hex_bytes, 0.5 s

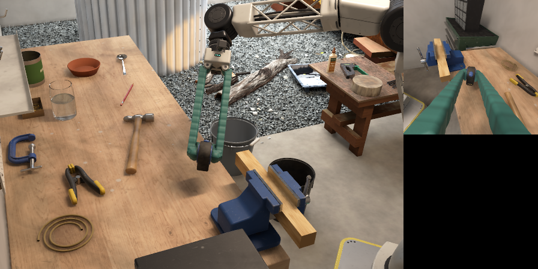R 24 765 1072, -12 61 -78, -99 -6 10, 31. Camera 1749, 1 55 83, 100 -2 0

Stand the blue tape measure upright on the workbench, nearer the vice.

7937C09D68ED82A818FFF
